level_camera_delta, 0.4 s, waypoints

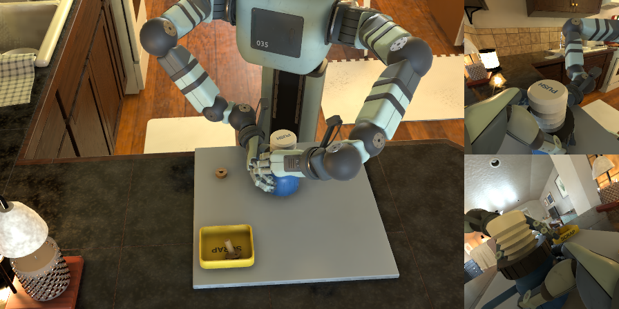R 90 832 802, 81 17 -57, -57 -3 -82, 73, tips 10 -3 105, 17 83 105, 3 82 106, -11 82 103. L 87 788 798, -1 72 70, 100 0 1, 78, tips 12 7 104, 18 -84 105, 2 -83 106, -12 -102 97. Base. Camera 1799, -2 69 72, 100 3 0

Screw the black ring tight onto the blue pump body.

R500500499500500500485t502528501i499487502m502486499r501494501 L498500501500500500503t495516493i501483493m500483496r500501501 B500500500
